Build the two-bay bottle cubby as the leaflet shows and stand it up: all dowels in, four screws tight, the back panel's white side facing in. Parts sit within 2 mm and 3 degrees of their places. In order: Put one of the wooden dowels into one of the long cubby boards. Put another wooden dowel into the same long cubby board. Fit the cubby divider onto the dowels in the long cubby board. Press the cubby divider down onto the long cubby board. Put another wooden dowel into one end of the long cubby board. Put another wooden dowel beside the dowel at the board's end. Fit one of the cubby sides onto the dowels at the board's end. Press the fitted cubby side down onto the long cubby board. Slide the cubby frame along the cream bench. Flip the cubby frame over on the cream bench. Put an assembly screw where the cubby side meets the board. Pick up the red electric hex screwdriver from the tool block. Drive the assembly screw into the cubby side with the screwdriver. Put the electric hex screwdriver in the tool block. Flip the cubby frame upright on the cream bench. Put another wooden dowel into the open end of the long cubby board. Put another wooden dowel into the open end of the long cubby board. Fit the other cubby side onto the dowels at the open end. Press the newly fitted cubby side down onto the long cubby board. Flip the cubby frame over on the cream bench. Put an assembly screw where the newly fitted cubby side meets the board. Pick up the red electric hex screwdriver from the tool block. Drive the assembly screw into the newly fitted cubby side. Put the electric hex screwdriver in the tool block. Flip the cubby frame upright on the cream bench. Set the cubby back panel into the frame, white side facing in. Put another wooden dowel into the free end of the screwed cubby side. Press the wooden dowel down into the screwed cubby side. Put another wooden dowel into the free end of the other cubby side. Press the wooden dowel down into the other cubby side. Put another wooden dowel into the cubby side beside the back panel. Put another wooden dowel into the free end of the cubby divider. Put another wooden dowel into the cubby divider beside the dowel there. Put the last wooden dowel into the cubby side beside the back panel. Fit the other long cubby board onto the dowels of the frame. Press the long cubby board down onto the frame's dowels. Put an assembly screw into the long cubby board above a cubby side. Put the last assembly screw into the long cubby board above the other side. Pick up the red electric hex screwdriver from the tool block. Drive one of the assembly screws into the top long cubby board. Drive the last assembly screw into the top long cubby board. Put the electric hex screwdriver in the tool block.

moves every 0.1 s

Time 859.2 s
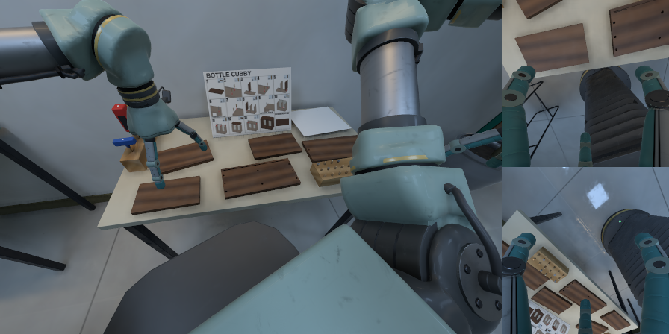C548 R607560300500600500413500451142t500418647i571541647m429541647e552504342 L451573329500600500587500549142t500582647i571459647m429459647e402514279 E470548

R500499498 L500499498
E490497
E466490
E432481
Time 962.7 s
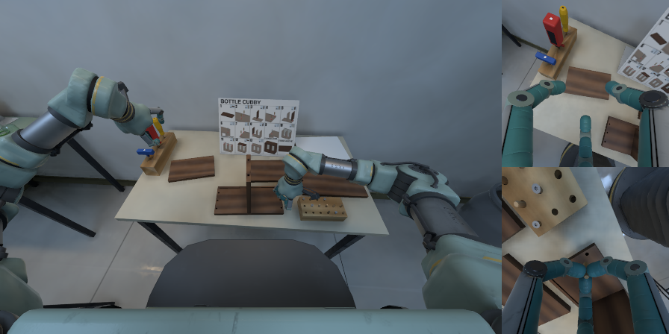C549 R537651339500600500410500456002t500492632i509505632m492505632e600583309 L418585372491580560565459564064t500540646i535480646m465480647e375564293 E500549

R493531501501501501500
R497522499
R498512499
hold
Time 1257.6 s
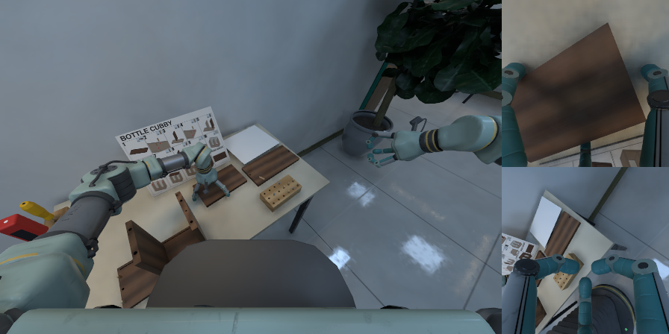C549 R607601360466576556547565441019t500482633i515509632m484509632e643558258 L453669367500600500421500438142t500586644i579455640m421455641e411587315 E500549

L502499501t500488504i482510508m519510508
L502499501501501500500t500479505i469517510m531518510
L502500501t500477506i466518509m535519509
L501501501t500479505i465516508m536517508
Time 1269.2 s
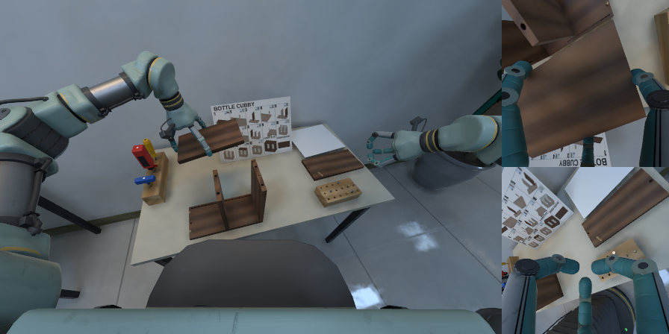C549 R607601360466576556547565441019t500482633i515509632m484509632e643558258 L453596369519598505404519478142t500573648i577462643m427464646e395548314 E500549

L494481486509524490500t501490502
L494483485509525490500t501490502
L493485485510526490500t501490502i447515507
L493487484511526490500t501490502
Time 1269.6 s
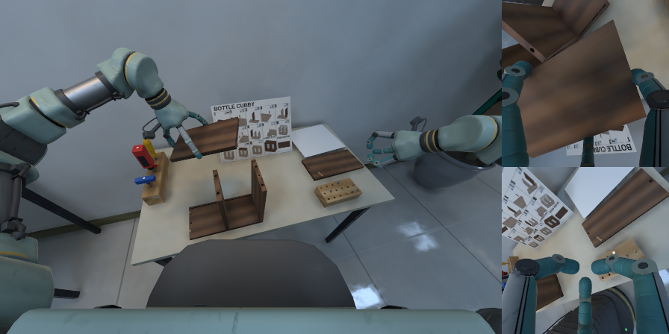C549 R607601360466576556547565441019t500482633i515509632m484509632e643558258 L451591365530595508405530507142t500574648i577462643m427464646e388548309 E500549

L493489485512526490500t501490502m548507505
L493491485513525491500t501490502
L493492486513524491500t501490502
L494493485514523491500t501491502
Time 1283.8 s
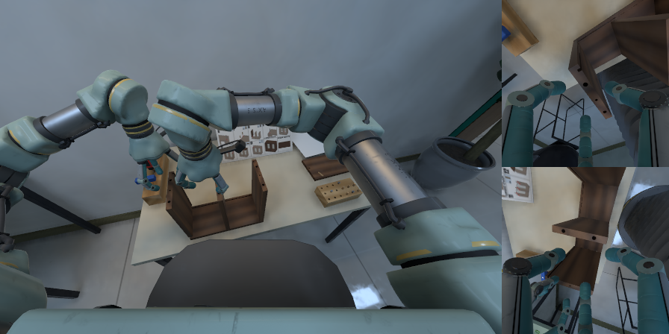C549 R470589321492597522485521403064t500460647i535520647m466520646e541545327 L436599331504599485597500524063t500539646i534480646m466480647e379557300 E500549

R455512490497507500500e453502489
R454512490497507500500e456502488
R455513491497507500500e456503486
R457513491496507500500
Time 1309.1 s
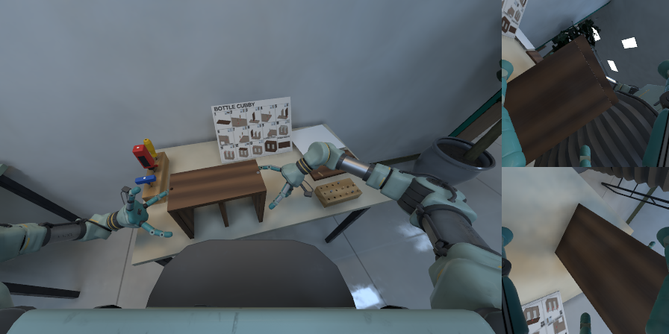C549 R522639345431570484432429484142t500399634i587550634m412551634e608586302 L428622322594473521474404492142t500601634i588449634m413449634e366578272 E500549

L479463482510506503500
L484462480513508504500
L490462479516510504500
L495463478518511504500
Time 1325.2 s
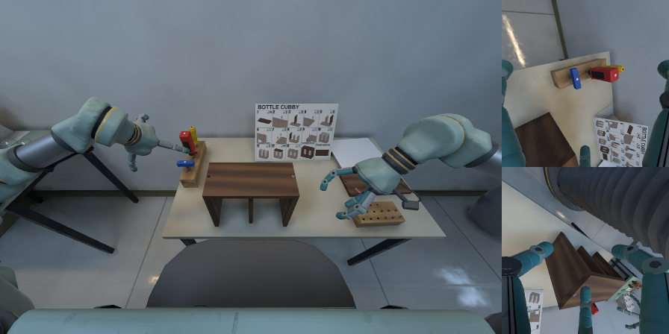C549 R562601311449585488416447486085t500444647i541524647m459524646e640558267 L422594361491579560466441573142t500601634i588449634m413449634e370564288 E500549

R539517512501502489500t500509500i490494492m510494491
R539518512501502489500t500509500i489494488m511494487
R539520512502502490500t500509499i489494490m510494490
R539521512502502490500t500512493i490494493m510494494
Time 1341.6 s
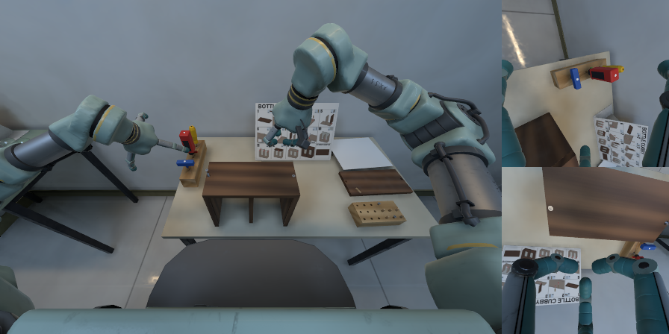C549 R524578349484595526410475536022t500481633i516509633m484509633e594549319 L422593361491579560466441573142t500601634i588449634m413449634e371563288 E500549

R553501504504507505500
R555502504504507505500
R554502504504507505500
R551503504503507505500
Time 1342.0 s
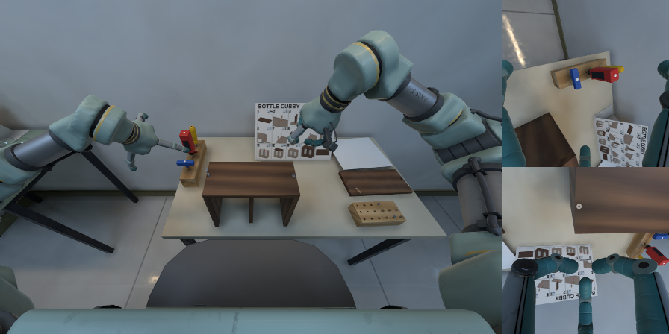C549 R540579351481593531414469541022t500481633i516509633m484509633e609553310 L422593361491579560466441573142t500601634i588449634m413449634e370563288 E500549

R551503504503507505500
R552504504503507506500
R553505504504507506500
R553506504504507506500
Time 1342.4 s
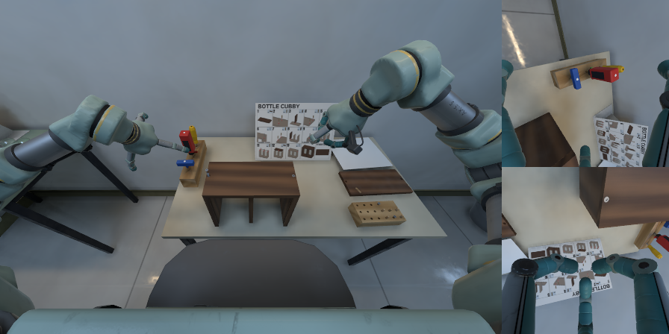C549 R556581353478591536420462546022t500481633i516509633m484509633e621558299 L422593361491579560466441573142t500601634i588449634m413449634e370563288 E500549

R551506504504507506500
R549506504503507505500
R550507504503507506500
R551508504503507506500
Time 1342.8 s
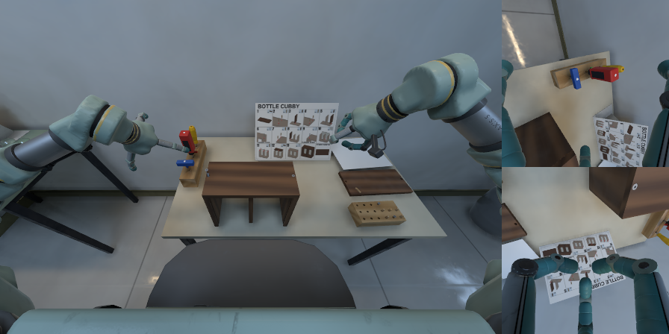C549 R572583354475588541426455550022t500481633i516509633m484509633e630562287 L422593361491579560466441573142t500601634i588449634m413449634e370563288 E500549

R551509504504507507500
R549510504504507506500
R546511504503507506500
R544512504503507506500
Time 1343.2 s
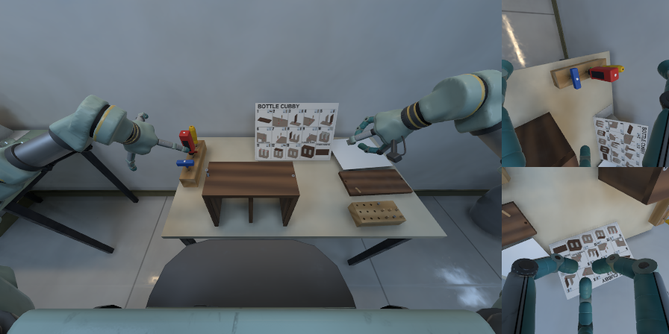C549 R587587356472584546433448554022t500481633i516509633m484509633e636564275 L422593361491579560466441573142t500601634i588449634m413449634e370563288 E500549

R543513504503507507500
R542515504503507507500
R540518504503507508500
R536521505503507508500
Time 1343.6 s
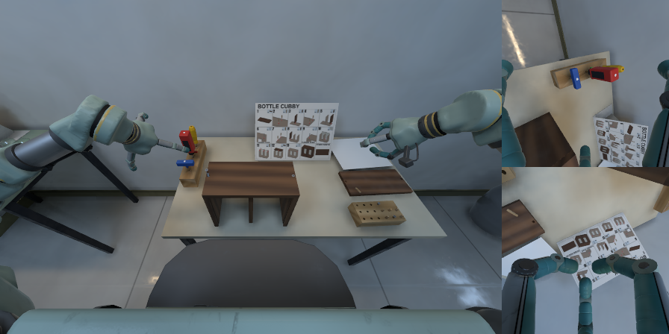C549 R600592358468581550442442557022t500481633i516509633m484509633e640565265 L422593361491579560466441573142t500601634i588449634m413449634e370563288 E500549

R530525505504507508500
R522526505504507507500
R513520503503505505500
hold
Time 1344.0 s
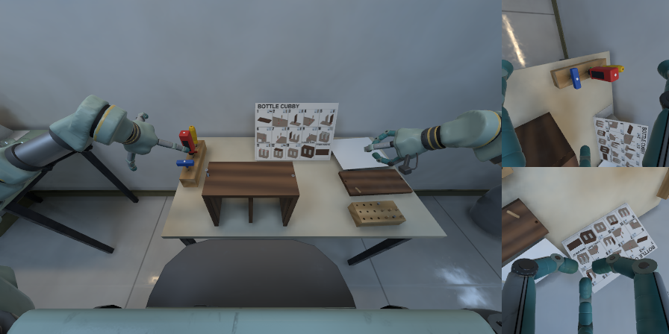C549 R606600360466576555450436558022t500481633i516509633m484509633e641567259 L422593361491579560466441573142t500601634i588449634m413449634e370563289 E500549

hold
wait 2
R500499499500500500500
hold
B502500495
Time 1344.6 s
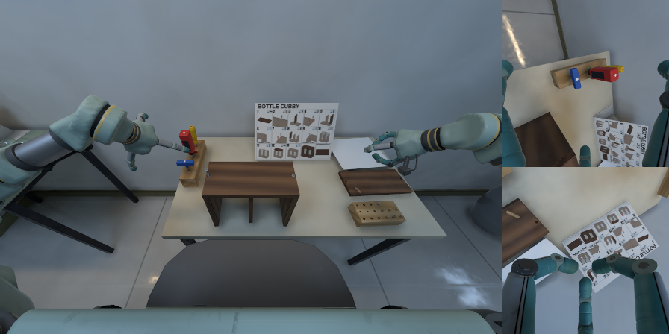C549 R607600360466576556451435558022t500481633i516509633m484509633e641568259 L422593361491579560466441573142t500601634i588449634m413449634e370563289 E500549

B506500482
B512501463
B516501447
B519501439
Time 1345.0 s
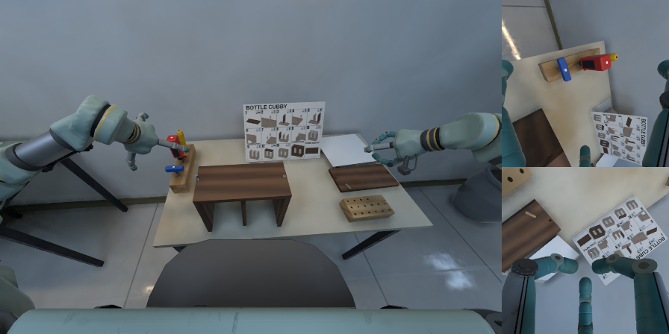C549 R607600360466576556451435558022t500481633i516509633m484509633e642568260 L422593361491579560466441573142t500601634i588449634m413449634e371563290 E500549

B519501440
B517501448
B512501464
B505500483
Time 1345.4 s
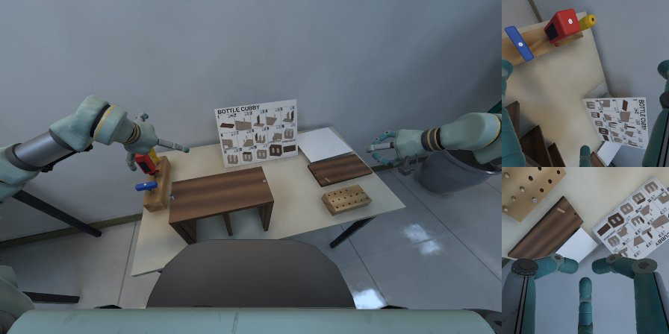C549 R607600359466576555451435559022t500481633i516509633m484509633e641567258 L422593360491580560466441573142t500601634i588449634m413449634e370563287 E500549

hold
R498497496
hold
hold
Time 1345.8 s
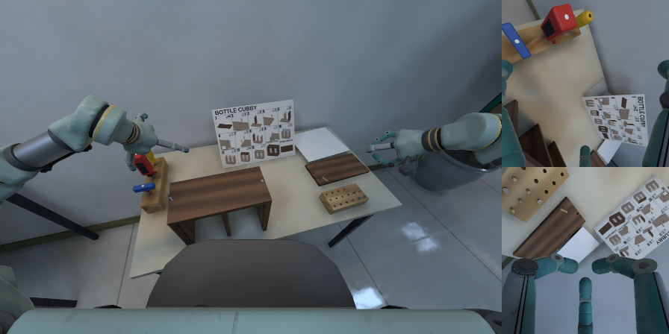C549 R607600360466576556451435558022t500481633i516509633m484509633e642567259 L422592361491579560466441573142t500601634i588449634m413449634e370563289 E500549

hold
hold
hold
hold
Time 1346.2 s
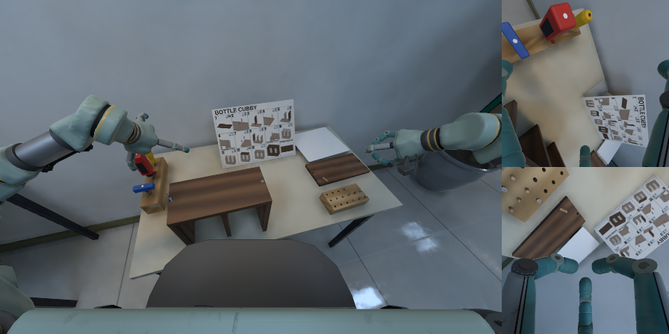C549 R607600360466576555451435559022t500481633i516509633m484509633e641568259 L422593361491580560466441573142t500601634i588449634m413449634e370563288 E500549

hold
hold
hold
L495490495498499505500t500495504i497502502m504503504e500487504
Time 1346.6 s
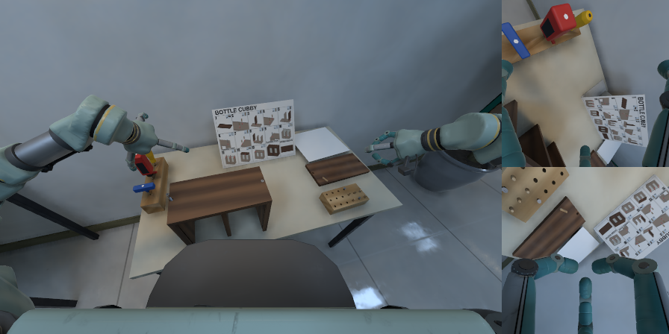C549 R607600360466576556451435558022t500481633i516509633m484509633e641568259 L422593361491579560466441573142t500601634i588449634m413449634e370563289 E500549

L491483491495498509500t500488509i490506508m511507509e503473509
L488480491493497514500t500488509e507462515
L488485495491496517500t500488507i489506508m511506508e511459520
L489494501489496519500t500489505i489506507m510506506e518459525
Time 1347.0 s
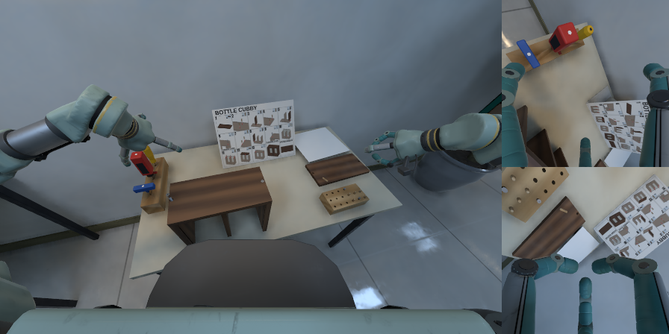C549 R607600360466576556451435558022t500481633i516509633m484509633e641568259 L419589359479581555471441576142t500588643i578455642m423456643e371554292 E500549

L490501506488495520500t500491504i489506505m510506504e522460528
L491508509488495520500t500494502i490506503m510506502e525465529
L492511511488495519500t500496501i490506501m510506501e530471531
L493515513487495519500t500495500i489506500m510506500e533476532
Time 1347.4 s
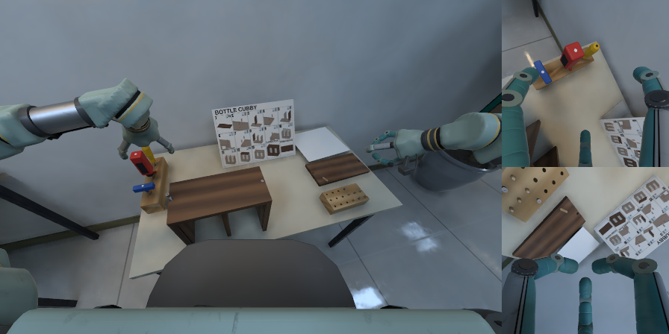C549 R607600360466576556451435558022t500481633i516509633m484509633e641568259 L416590361460581543479446582136t500579647i565462647m436463647e378542300 E500549

L494518514486495519500t500494500i490506500m510506500e538481534
L495521515486495519500t500490500i490506500m510506500e542486535
L496523516485495518500t500491500i490506500m510506500e546488535
L496525517485495518500t500491500i490506500m509505500e550492535
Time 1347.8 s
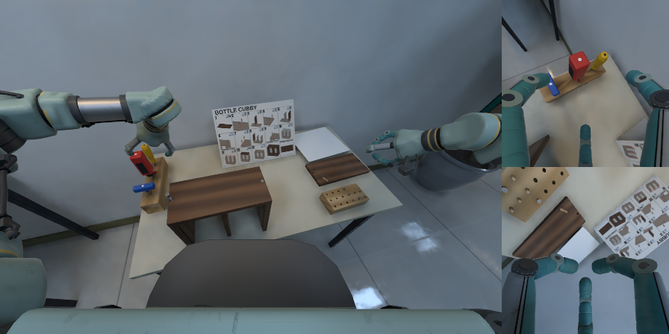C549 R607600360466576556451435558022t500481633i516509633m484509633e641567259 L414597366441576528485456588110t500568647i553470647m448470647e391537310 E500549

L496525517485495518500t500492500i496502500m504502500e553497534
L496525515485495517500t500492500i496502500m503502500e556502533
L496526514484495516500t500491500i498501500
L495526513484494515500t500501500i497502500m503502500
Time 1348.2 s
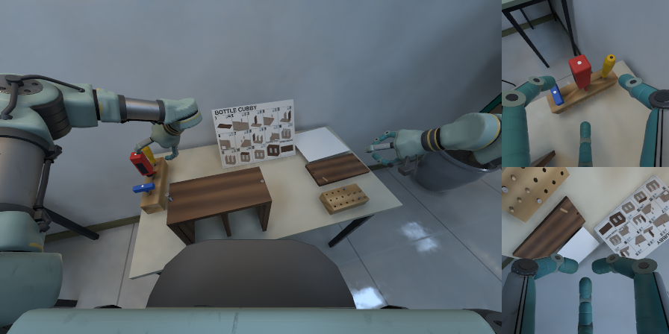C549 R607600360466576556451435558022t500481633i516509633m484509633e641567258 L412605370426567512487469594095t500558647i547473647m453473647e407536320 E500549

L495526512484494515500t500500499i494503500m506503500
L493527510484494515500t500497500i499500500m501500500
L492528507484494515500t500497500
L488528503484493514500t500495500i503499500
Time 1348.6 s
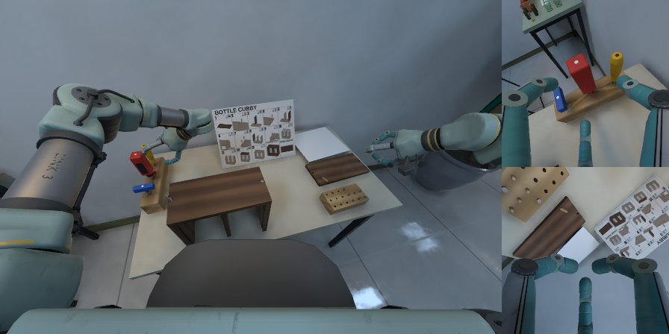C549 R607600359466576556451435559022t500481633i516509633m484509633e641567258 L410613374416554495484484597090t500556647i544474647m456474647e423545327 E500549

L485526499484493513500m498499500
L481524494486494511500
L480520490488495509500
L484513490492497506500
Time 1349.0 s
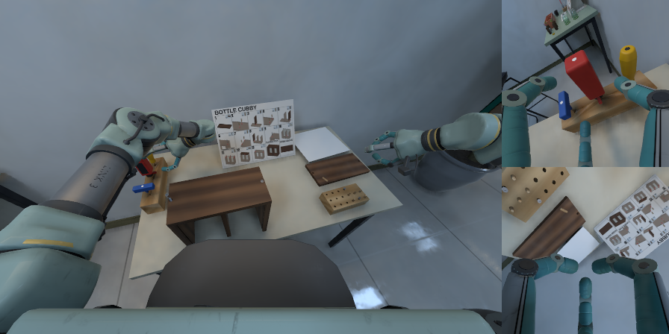C549 R607600359466576556451435558022t500481633i516509633m484509633e641567258 L404621373411541481478497597090t500553647i546474647m454473647e434558329 E500549

L490507493
hold
hold
hold
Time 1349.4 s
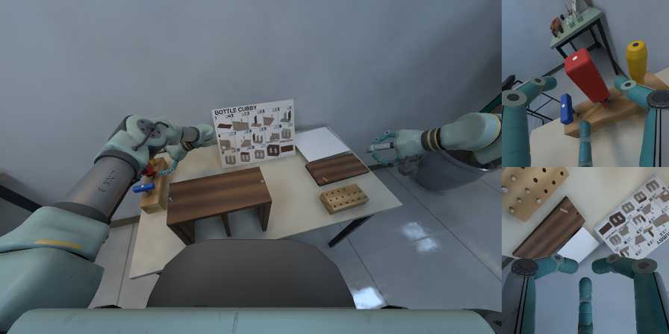C549 R607600359466576556451435558022t500481633i516509633m484509633e641567258 L402623371410537478477500597090t500553647i546474647m454473647e435562329 E500549

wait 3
L498499498
L497499497
hold
hold
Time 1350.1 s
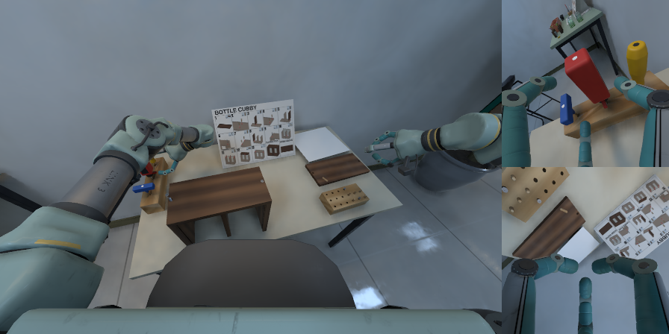C549 R607600359466576556451435558022t500481633i516509633m484509633e641567258 L402623371410537478477500597090t500553647i546474647m454473647e435561328 E500549

hold
hold
L491502498499499500500t500498500i498501500m502501500
L482505497t500494500i492504500m508505500
L475509495t500499500i499500500m501500500
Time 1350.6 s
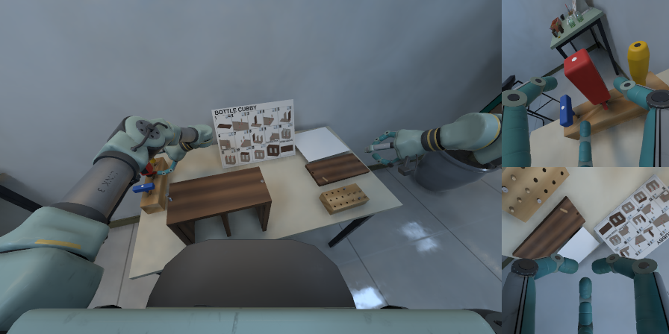C549 R607600359466576556451435558022t500481633i516509633m484509633e641567258 L400624371410537478476501597086t500551647i544475647m456475647e434562328 E500549

L472510493t500501500
L473510492
L475508492m498499500
L483505494
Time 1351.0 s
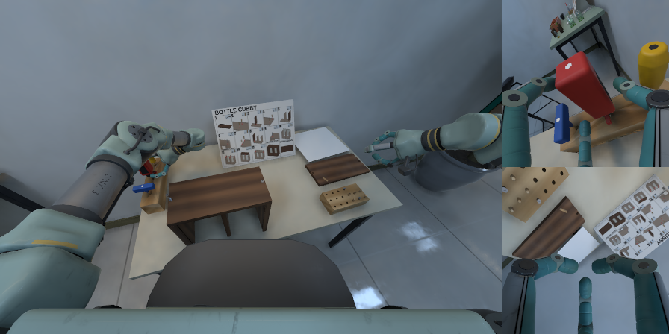C549 R607600359466576556451435558022t500481633i516509633m484509633e641567258 L392627369410537477476501597087t500552647i544474647m456474647e429564327 E500549

hold
hold
hold
Lt500496500i497502500m503502500
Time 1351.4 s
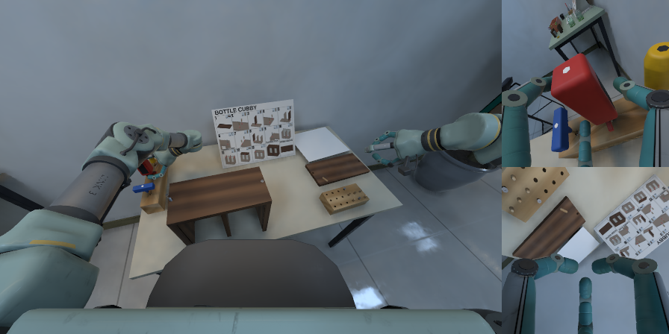C549 R607600359466576556451435558022t500481633i516509633m484509633e641567258 L390628369410537477476501597087t500552647i544474647m455474647e427565327 E500549

Lt500488500i490506500m510506500
Lt500488500i490506500m510506500
Lt500488500i490506500m510506500
L499499498t500488500i489506500m511506500
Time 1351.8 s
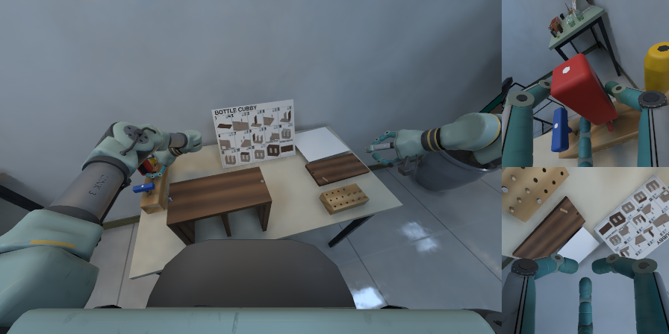C549 R607600359466576556451435558022t500481633i516509633m484509633e641567258 L390628369410537477476501597062t500538647i534480647m466480647e427565327 E500549

Lt500488500i489506500m511506500
Lt500500499i489507500m504503500
Lt500501499i488508499m499500499
Lt500489497i490507496m511508496
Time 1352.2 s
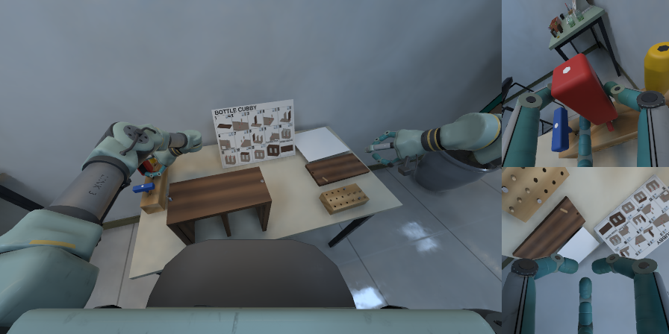C549 R607600359466576556451435558022t500481633i516509633m484509633e641567258 L390628369410537477476501597053t500538647i526484648m470482647e427565327 E500549

Lt500470489i477515486m529518485
Lt500458480i464523473m541525472
Lt500456476i462527468m540527469
Li469528474m530527475
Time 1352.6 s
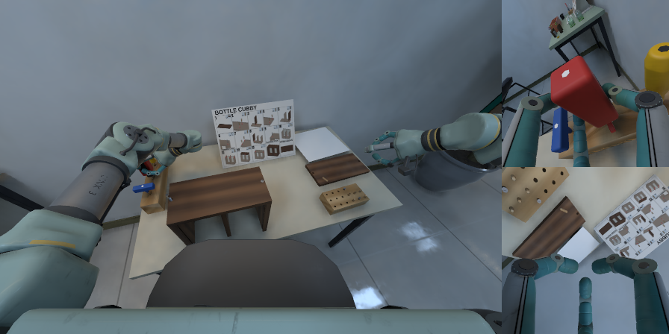C549 R607600359466576556451435558022t500481633i516509633m484509633e641567258 L390628369410537477476501597034t500534646i514483642m493483640e427565327 E500549

Lt500459478i475529477m517528482
Li477530478m512528485
Li478530478m511529485
hold
Lt500458477i479531479m509530486
hold
L499498499i481531480m507531487
L499490499500500499500i482532480m506532487
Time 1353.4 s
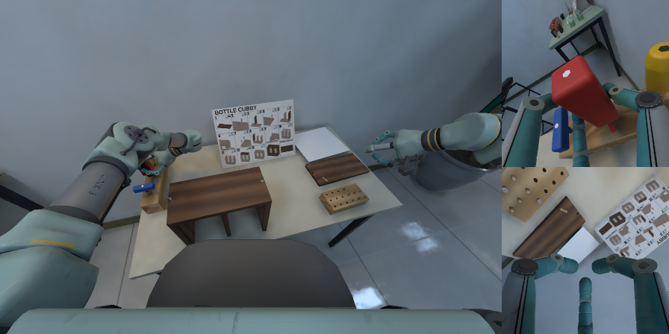C549 R607600360466576556451435558022t500481633i516509633m484509633e641567259 L390628369410537477476501597033t500535647i514484643m493484640e427565327 E500549

L499479499t500457476m505532487e494488502
L498467499500500500500i484532480m504532487
L499459498i485532481m503533488
L500455498
